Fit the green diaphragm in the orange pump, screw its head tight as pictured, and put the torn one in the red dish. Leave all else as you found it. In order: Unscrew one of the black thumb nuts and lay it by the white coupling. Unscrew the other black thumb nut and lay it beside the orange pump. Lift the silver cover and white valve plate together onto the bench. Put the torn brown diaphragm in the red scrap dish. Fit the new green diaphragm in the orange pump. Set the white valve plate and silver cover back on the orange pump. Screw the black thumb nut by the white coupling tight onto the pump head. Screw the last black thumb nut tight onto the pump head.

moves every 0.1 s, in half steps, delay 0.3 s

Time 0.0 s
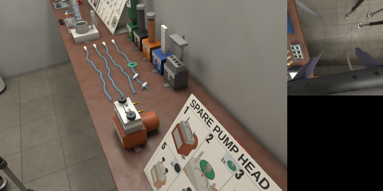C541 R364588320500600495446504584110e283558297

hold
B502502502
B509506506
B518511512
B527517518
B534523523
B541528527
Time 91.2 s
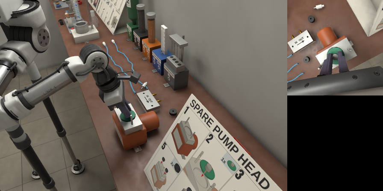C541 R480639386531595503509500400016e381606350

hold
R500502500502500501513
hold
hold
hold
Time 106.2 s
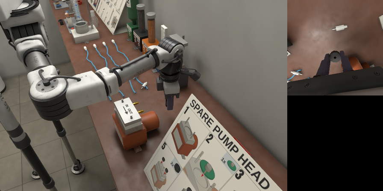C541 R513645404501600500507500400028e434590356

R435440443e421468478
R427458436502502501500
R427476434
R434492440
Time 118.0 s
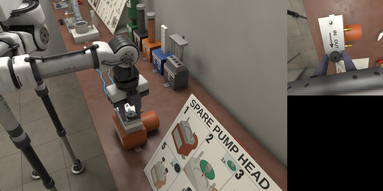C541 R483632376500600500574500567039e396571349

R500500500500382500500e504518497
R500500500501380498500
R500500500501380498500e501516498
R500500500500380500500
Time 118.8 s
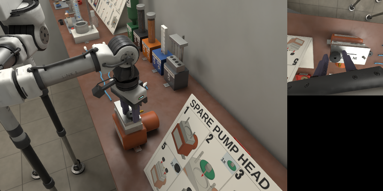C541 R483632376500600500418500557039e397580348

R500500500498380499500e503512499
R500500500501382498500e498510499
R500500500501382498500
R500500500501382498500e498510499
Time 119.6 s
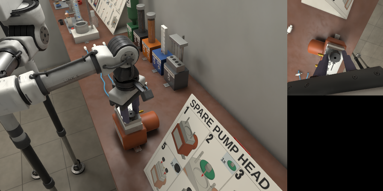C541 R483632376500600500459500409039e398586348

R500500500500522500500
R500500500500570500500
R500500500500600500500e496492500
R500500500500614500492
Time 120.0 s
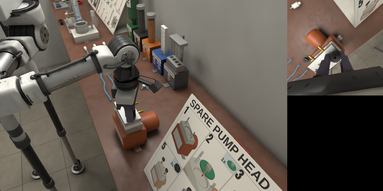C541 R483632376500600500479500402029e398586348

R500500500499618502500e496482500
R500500500499620502500
R500500500499620502500e497482501
R500500500499620502500
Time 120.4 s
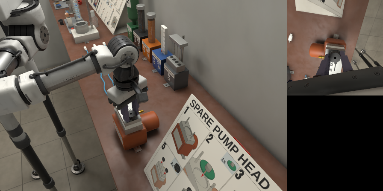C541 R483632376500600500415501448029e398584348

R498500499501620503500e497484501
R498500499501618503500
R498500499501618503500e499482502
R500500500501620503500
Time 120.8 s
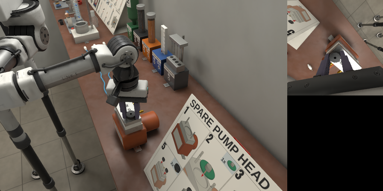C541 R483632376501600500406501534029e397581348

R498500499501620503500e501478503
R498500499501620503500
R498500499501620503500
R498500499501620503500e503480504
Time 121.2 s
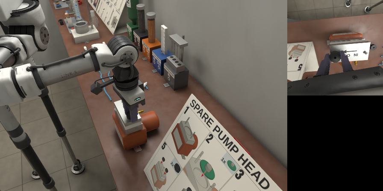C541 R483632376501600500468501595029e397577348

R498500499501620503500
R498500499499620502500e500474504
R498500499499620502500
R498500499499620502500e499472506
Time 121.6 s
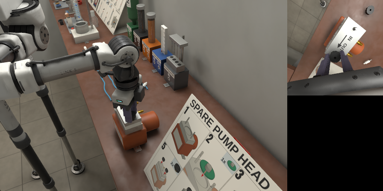C541 R483632376500600500554500584029e397573349

R498500499499618502500
R498500499501616503500e502470508
R498500499501608503500
R498500499501594503510
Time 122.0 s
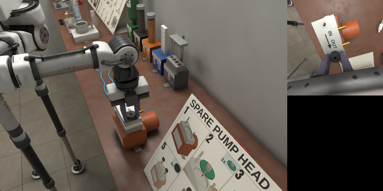C541 R483632376501600500599499510029e396568350

R500500500499564502500
R498500499499530502500
R500500500501478503500e503500499
R500500500500430500500
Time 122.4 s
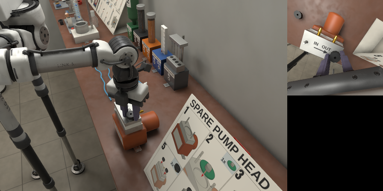C541 R483632376501600500584499446029e396563351

R500500500500400500500e499524493
R499500502500386500500
R502500501500382500500e499524493
R500502500501380498500
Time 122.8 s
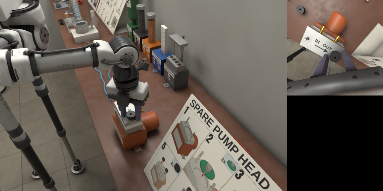C541 R483632376500600500599500485039e396566350

R500500500501380498500e500524496
R500500500500380500500
R500500500500382500500e502518496
R500500500501382498500
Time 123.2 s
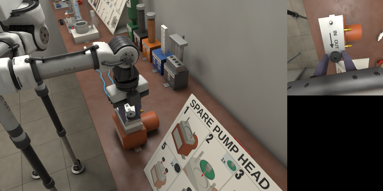C541 R483632376500600500574500567039e396572349

R500500500501380498500e499518497
R500500500500380500500
R500500500500380500500e504518497
R500502500501382498500e501516498
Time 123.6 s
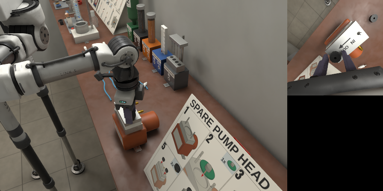C541 R483632376500600500493500600039e397576348

R500500500501382498500
R500500500498380499500e501514498
R501500498498380499500
R500500500501380498500e504514500
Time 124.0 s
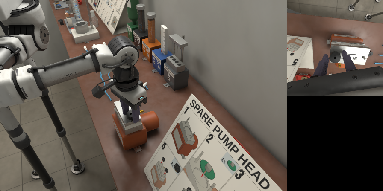C541 R483632376500600501418500557039e397581348

R500500500501382498500
R500500500500382500500e503512499
R500500500500380500500e504506500
R500500500501382498500
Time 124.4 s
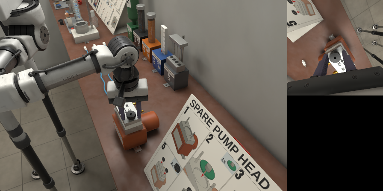C541 R483632376500600500404500472039e397584348

R500500500501392498500e498512499
R500500500500408500483
R500500500500438500500
R500500500500464500500
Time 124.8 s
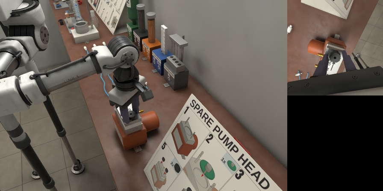C541 R483632376500600500459500409039e398586348

R500500500500484500500e500498500
hold
hold
R500500500500500500491
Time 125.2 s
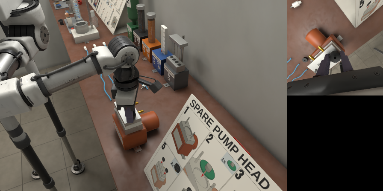C541 R483632376500600500491500400029e398587348

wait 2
R500500500500538500500
R500500500500578500500e496492500
R500500500500602500500
R500500500499614502500e496484500
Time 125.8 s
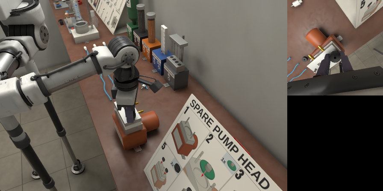C541 R483632376500600500480500402029e398587348

R500500500499618502500
R500500500499618502500e502486501
R500500500499620502500
R498500499499620502500e504484502
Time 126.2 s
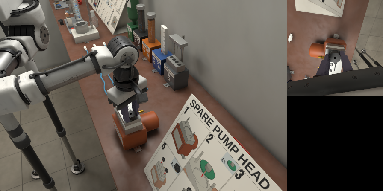C541 R483633376501600500415501448029e397585348

R498500499501620503500e501476503
R498500499501620503500
R498500499501620503500
R498500499501618503500e505482503
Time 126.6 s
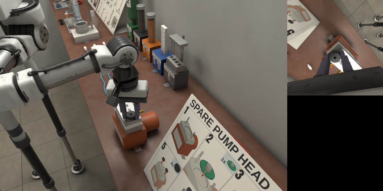C541 R483633376501600500406501534029e397581348

R498500499501618503500
R498500499501620503500e501478503
R498500499503620504500
R498500499503620504500e501480503
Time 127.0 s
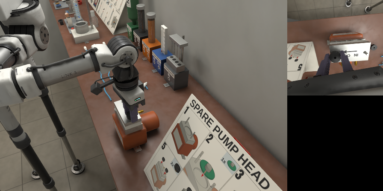C541 R483633376501600499467501595029e397578348

R497500501501620503500
R498500499500620500500e495476504
R498500499499620502500
R498500499499620502500e502474505
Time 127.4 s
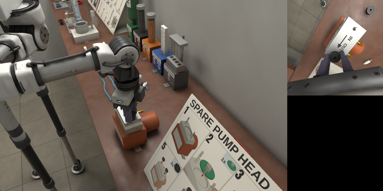C541 R483633376500600500554500584029e397574349

R497500501499620502500
R497500501501618503500e501470507
R497500501501608503500
R499500502501592503510
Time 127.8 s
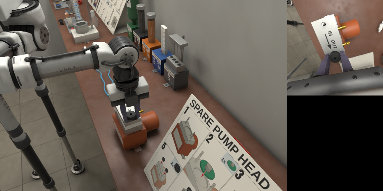C541 R483633376501600500599499510029e396569350

R499498502501562503509
R500498500501528503500
R500500500501478503500e504498500
R500500500500432500500
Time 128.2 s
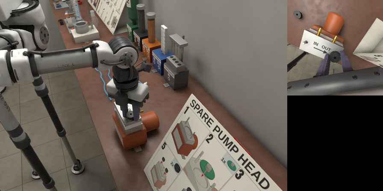C541 R483633376501600500584499446029e396564351

R500500500500400500500e501522494
R500500500500386500500
R500500500500382500500e501526494
R500502500500382500500
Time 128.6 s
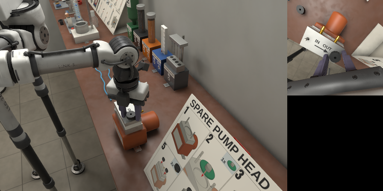C541 R483632376500600500599500485038e397566350

R500500500501380498500e502522496
R500500500501380498500
R498500499500380500500e502520496
R500500500500380500500
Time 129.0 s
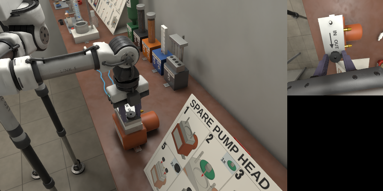C541 R483633376500600500574500567038e397572349

R502500501501382498500e501514498
R500502500501382498500
R498500499500380500500e501514498
R500500500500380500500
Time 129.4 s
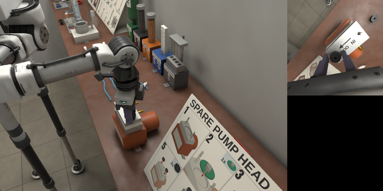C541 R483633376500600500493500600038e397577348

R502500501501382498500e501514498
R500500500501382498500
R500500500498380499500e501514498
R500500500498380499500
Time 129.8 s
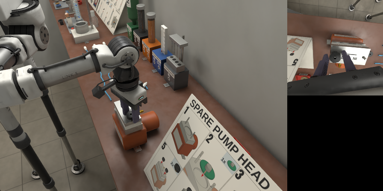C541 R483633376500600500418500557038e397581348

R500500500500380500500e503512499
R500500500501380498500
R500500500501382498500e500508500
R500500500500384500500
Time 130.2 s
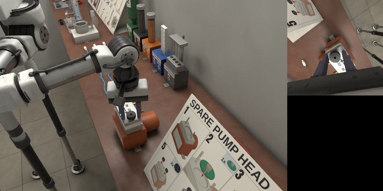C541 R483633376500600500404500471038e398584348

R500500500500392500500e504508500
R500500500501408498480
R500500500501436498500
R500500500500470500500
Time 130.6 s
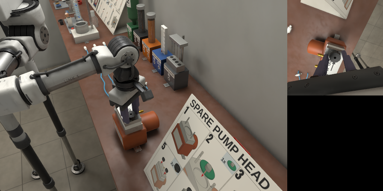C541 R483633376500600500459500409038e398586348

R500500500499522502500e498494499
R500500500499570502500
R500500500499600502500e500486500
R500500500499612502500
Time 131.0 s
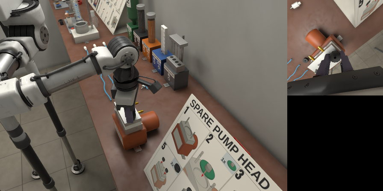C541 R483633376500600500479500402029e398587348

R500500500499618502500e496484500
R500500500499618502500
R500500500499618502500e497482501
R498500499499618502500
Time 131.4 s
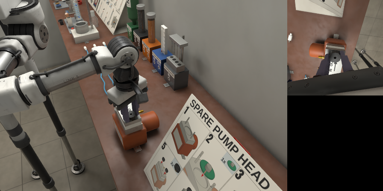C541 R483633376501600500415501447029e398585348

R498500499501620503500
R498500499500620504500e502482501
R498500499500618504500
R498500499501618503500e499480502
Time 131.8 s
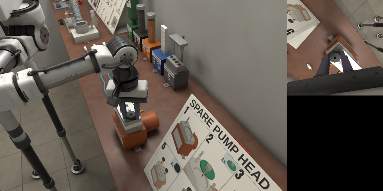C541 R483633376501600500406501533029e397582348

R498500499501618503500
R498500499501618503500e499480502
R498500499501620503500
R497500501501618503500e501480503
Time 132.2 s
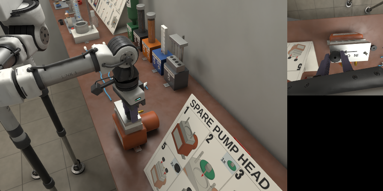C541 R483633376501600499466501594029e397578348

R497500501502614501500
R497500501502608501500e498480504
R497500501502600501500
R497500501502590501500
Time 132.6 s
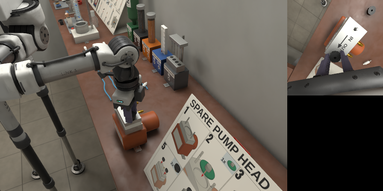C541 R483633376501600499551501586029e397574349

R497500501502580501500e498484504
R497500501502570501500
R499500502502558501500
R498500499499548502500
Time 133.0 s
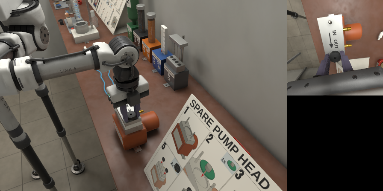C541 R483633376500600499593500536029e397570349

R498500499499536502500
R498500499500528500500e503488504
R498500499500518500500
hold
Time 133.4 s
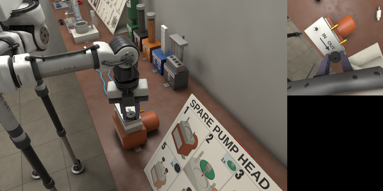C541 R483633376500600500600500501028e397569350

hold
R498500499500504500514
hold
hold
hold
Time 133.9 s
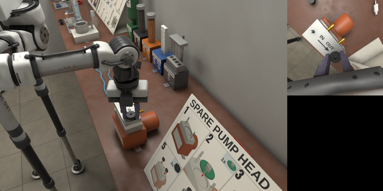C541 R483633376500600500600500494028e397568350

hold
hold
hold
hold
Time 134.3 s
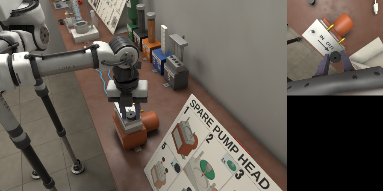C541 R483633376500600500600500493042e396568350

R500482500500484500500
R498464504500466500500
R487452520500442500500
R475452543500420500500e489490503
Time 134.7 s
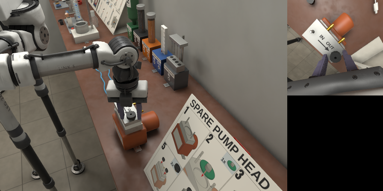C541 R483631376500600500600500497042e396567350

R464466567500410500500e490496502
R459482582500410500500e498506499
R460494588502414501500e509514496
R465502588502416501500e522518496
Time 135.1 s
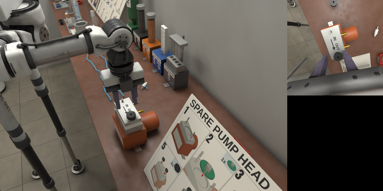C541 R478622385501600500587500549042e394566350

R472518578500410500500e531524496
R485532567500400500500e542540493
R495552561502396501500e551550493
R501570557502398501500e557552499
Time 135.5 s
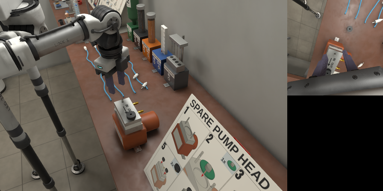C541 R470622403501600499538500593042e398569350

R508584554502406501500e557556499
R513588548500416500500e561552505
R516588538501426498500
R517580532501438498500
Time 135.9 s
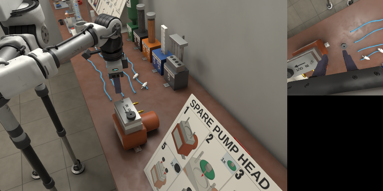C541 R470637416500600500464500593042e410581349

R513560523500456500500
R509540514500474500500
R503520506501488498500
hold
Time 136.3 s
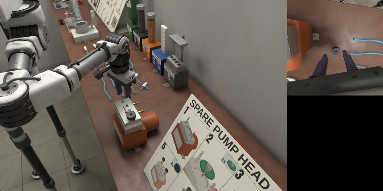C541 R473654423500600500425500567042e420591351

R500500500500500500500
hold
hold
R502508501
